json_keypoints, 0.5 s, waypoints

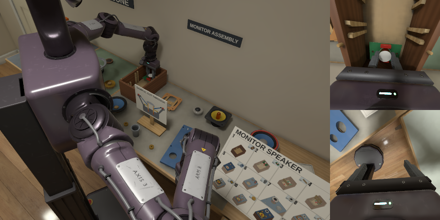R 301 -311 193, 0 0 -100, 0 -100 0, 110. L 526 501 66, 0 0 -100, -44 90 0, 33. Base. Camera 51 -604 979, 33 62 -71, 89 -45 2
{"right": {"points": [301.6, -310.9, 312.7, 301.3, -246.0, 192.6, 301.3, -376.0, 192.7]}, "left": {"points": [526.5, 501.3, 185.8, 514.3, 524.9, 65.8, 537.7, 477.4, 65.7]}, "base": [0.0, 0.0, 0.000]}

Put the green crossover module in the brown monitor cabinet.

{"right": {"points": [301.5, -310.9, 312.7, 301.3, -246.0, 192.6, 301.3, -376.0, 192.7]}, "left": {"points": [527.4, 500.8, 172.8, 516.3, 521.7, 52.9, 537.3, 479.5, 52.8]}, "base": [-0.1, -0.1, 0.000]}
